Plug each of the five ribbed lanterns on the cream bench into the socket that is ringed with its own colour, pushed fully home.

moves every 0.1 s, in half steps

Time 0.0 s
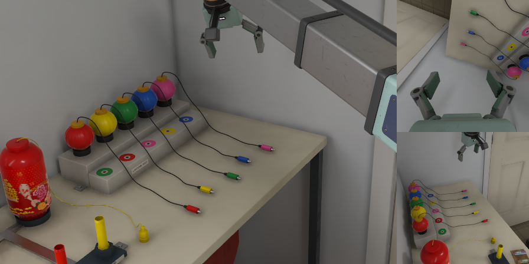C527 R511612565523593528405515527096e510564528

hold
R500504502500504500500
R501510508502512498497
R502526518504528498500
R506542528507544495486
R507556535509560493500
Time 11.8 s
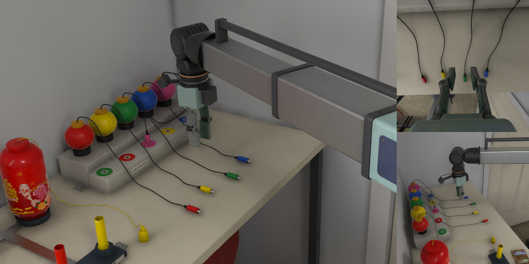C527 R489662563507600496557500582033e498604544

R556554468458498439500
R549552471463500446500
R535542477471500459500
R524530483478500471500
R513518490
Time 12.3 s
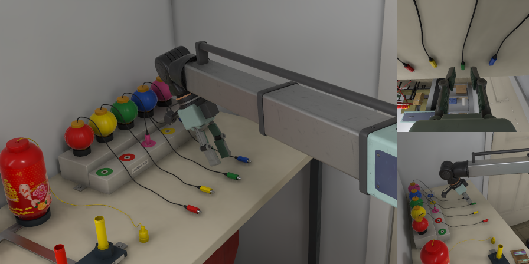C527 R499671558540588473557500582033e489619552

hold
hold
R500502500500500498500
hold
hold
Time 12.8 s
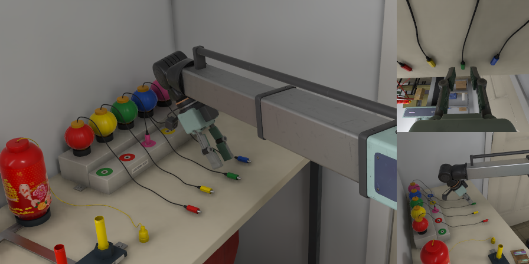C527 R499672557543585471557500582033e488621553

hold
R509510493500500500497
R519522488498500498493
R524532485
R524536485498500496500
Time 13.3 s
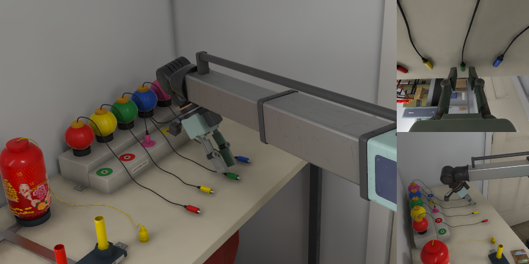C527 R502675556544585470557500582026e490624552

R517530490
R511522493
R506514497
hold
hold
R500502500498500500474
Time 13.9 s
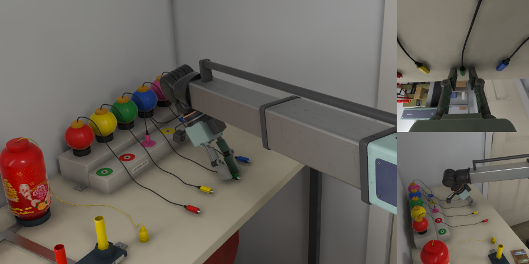C527 R504679555545584469557500582026e491628551

hold
hold
hold
hold
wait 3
R496488499
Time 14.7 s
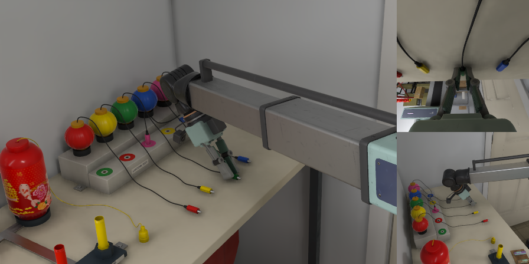C527 R504679555545584469557500582012e491628551

R488470498502500504500
R466442490512500515500
R445424481522500527500
R424420474530500543500
R411426469535500552500
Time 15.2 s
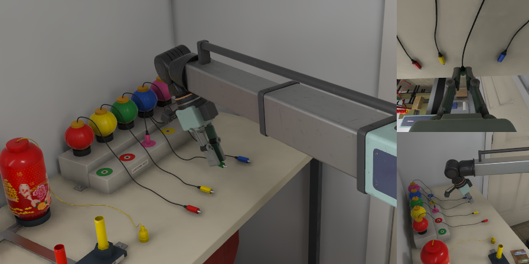C527 R495667552531593479557500582012e490615544

R403436468540500557500
R399444471542500559500
R395454471542500561500
R392462476540500561500
R388468478540500561500
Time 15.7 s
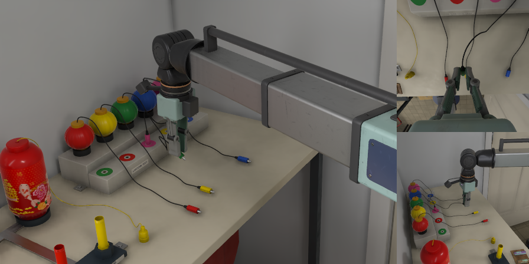C527 R474657546491599507557500582012e493601524

R387474484540500561500
R386480489542500561500
R384488495542500561500
R385498503542500561500
R386506509542500561500
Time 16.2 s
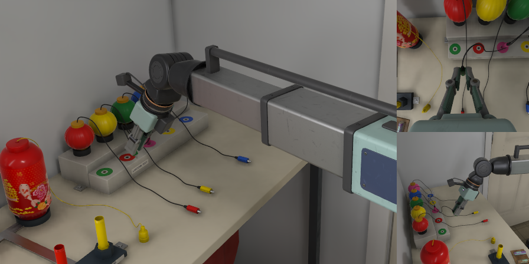C527 R451654544452582533557500582012e494605507

R395516518540500557500
R412526523535502550500
R437528524527502539500
R460526519518502528500
R481520512510500515500
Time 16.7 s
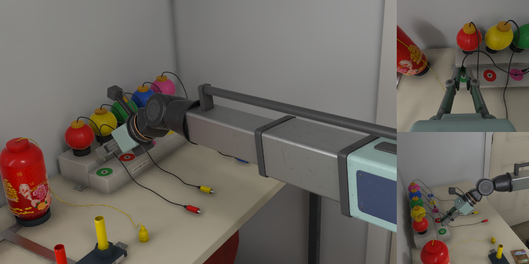C527 R436658548432556547557500582012e491622502

hold
hold
hold
hold
R498512502
R498522502
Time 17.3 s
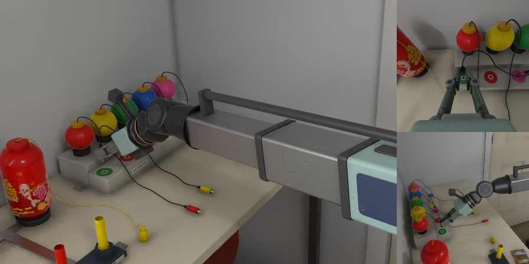C527 R436659549431555548557500582012e491625502

R498532502
R500532500
R500530500
R500526500
R500524500
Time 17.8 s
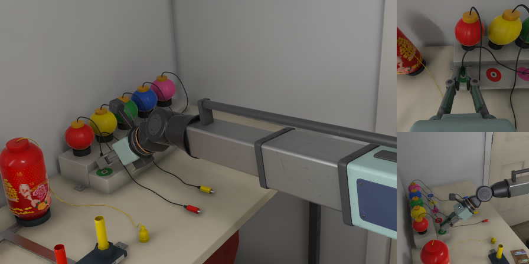C527 R436665549431555548557500582012e490630503

R500522500
R500526500
R500530500
R500534500
R498532500
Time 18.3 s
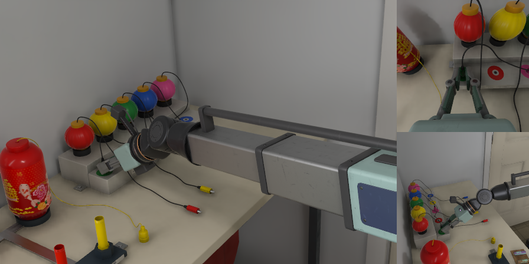C527 R436668549430553548557500582012e491633503

R498532500
R498530500
R498518500
R498508500
R498502500
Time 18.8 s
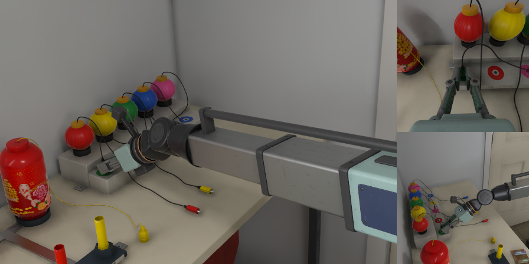C527 R436668549430552549557500582012e491634502

R498498500
hold
R500498500
R500498500500500500500
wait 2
R500498500500500500521
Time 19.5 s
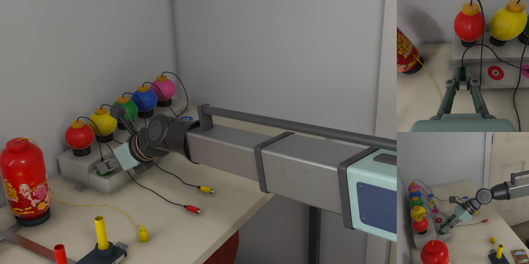C527 R436668549431555548557500582012e490632503

hold
hold
hold
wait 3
R502502500
hold
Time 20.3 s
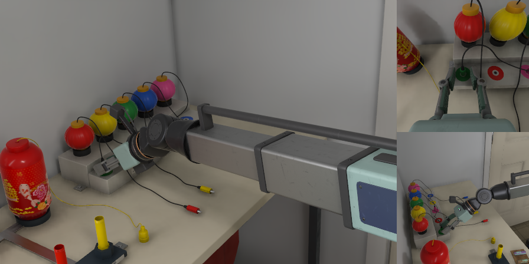C527 R436668549431555548557500582033e490632503

hold
R504500498
R511488493
R520472485498500496500
R533452476488500481500
R548440466475500463500
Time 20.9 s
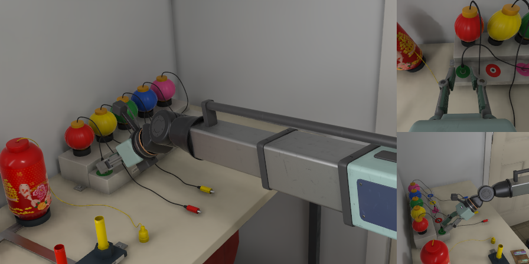C527 R438665548432556547557500582033e492628501

R562442462465500448500
R571454458458500441500
R577470460456500437500
R579486459455500435500
R579502459455500433500
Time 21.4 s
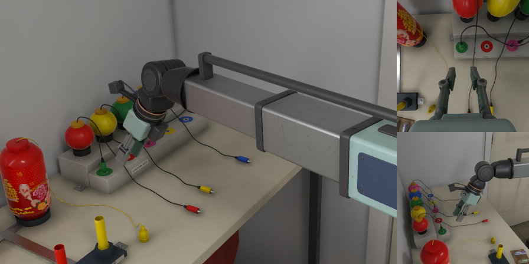C527 R452656539461588527557500582033e490605504

R577518460455500433500
R574530462455500433500
R570540465455500433500
R566548465455500433500
R564554467455500435500
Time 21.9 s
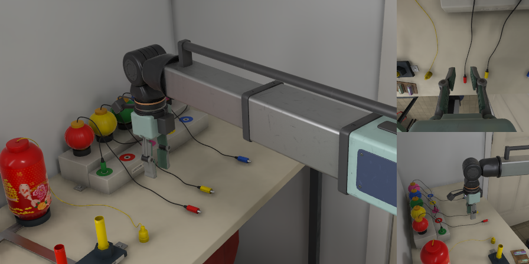C527 R467661531504600498557500582033e480604513

R556554468458500439500
R549552471461500447500
R535542477470500457500
R524530485478500471500
R513518492
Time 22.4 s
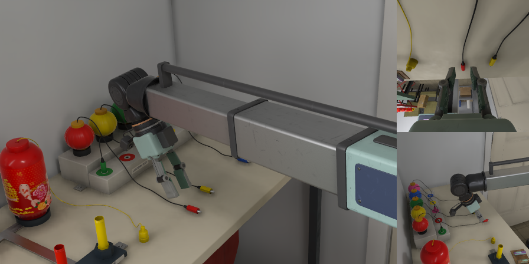C527 R476671526537589475557500582033e471618521

R505508495
hold
hold
hold
R507508495500500498497
R513514492498500496495
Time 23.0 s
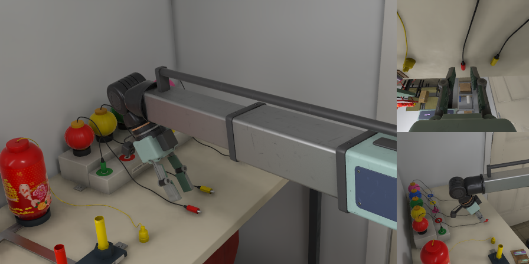C527 R477672525540587472557500582033e470620522

R521524487
R523528487498500496500
R521528487498498496500
R515526490498498496497
R509522495
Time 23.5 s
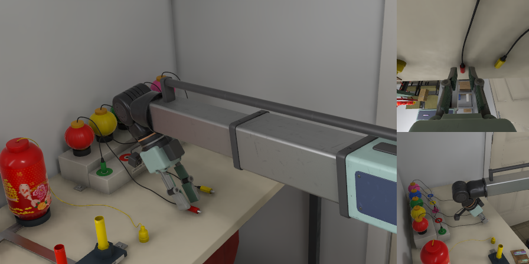C527 R481677523543586471556500583025e473625520

R506516497
R502510498
hold
R500504498500500500475
hold
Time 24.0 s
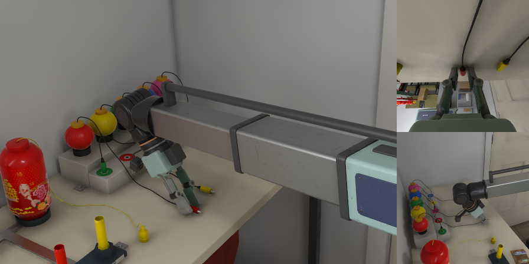C527 R482679522543585471556500583022e473627520

hold
hold
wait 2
R499486504
R497466508505500505500
R491436521515502520500
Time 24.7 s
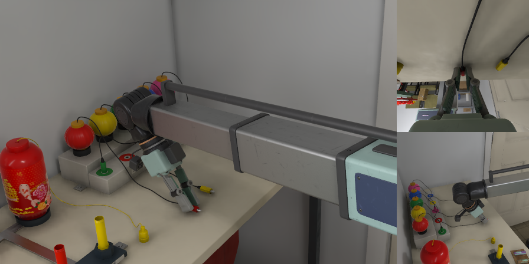C527 R481677523543586471556500583012e473625520

R484418534527502539500
R476412549537500554500
R470420560542500563500
R462430567545500565500
R457440572547500567500
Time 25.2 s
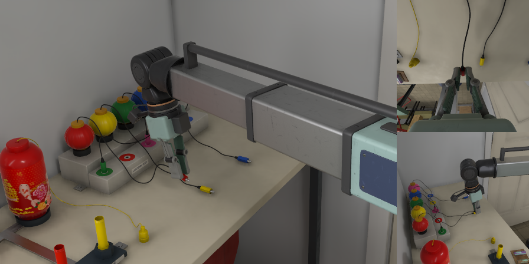C527 R477661532511599492557500582012e485605517

R451452575547500567500
R446462578547500568500
R442474578547500568500
R438484579547500568500
R433496577547500568500
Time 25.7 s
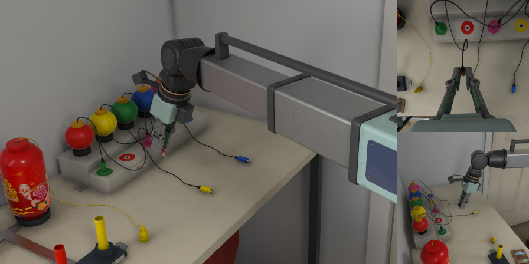C527 R466654548466591523557500582012e499602514

R431506574547500567500
R434518565544500563500
R441526556539502555500
R457528540530502545500
R471526526520502530500
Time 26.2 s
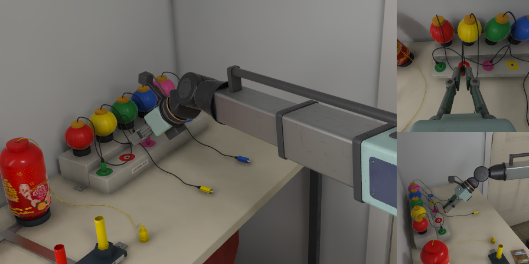C527 R453657560434560545557500582012e504620513

R485518512512500517500
R493512505
R498506502502500504500
R500502500
hold
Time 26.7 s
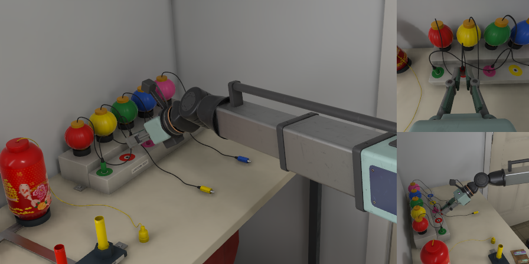C527 R451659562430552549557500582012e505626513

hold
R491508505
R483518512
R476524517
R476526517
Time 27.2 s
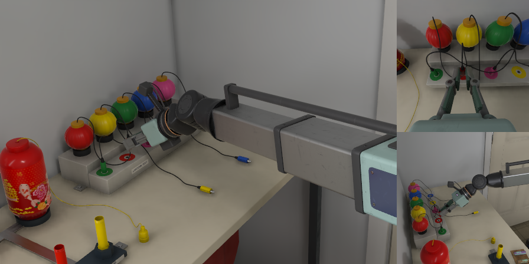C527 R449662563430552549557500582012e503628515

R481524512
R489522507
R495520505
R498518502
R498518502
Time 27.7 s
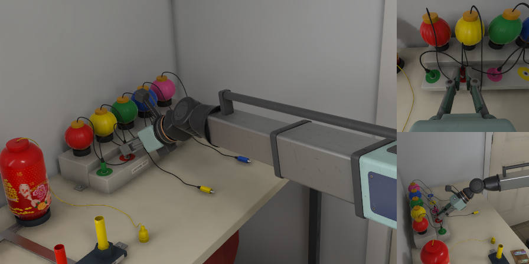C527 R447666565430552549557500582012e500632517

R500520500
R500526500
R500534500
R500538500
R498540500
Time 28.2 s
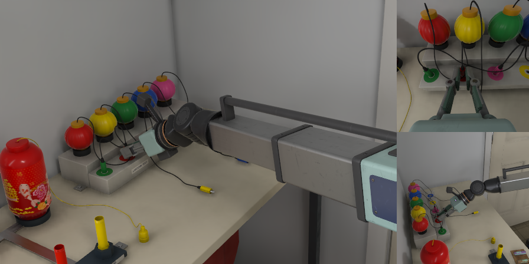C527 R447668565429550550557500582012e501635516

R498536500
hold
R498520500
R498508500
R498502500
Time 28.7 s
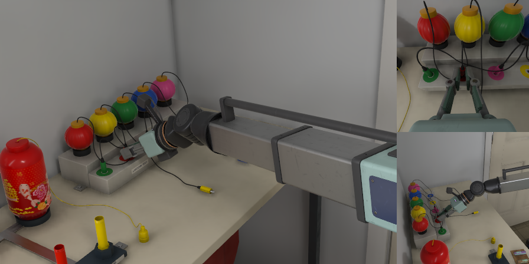C527 R447668565429550550557500582012e501635516

R498498500
hold
R500498500
hold
R500498500
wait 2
R500498500500500500521
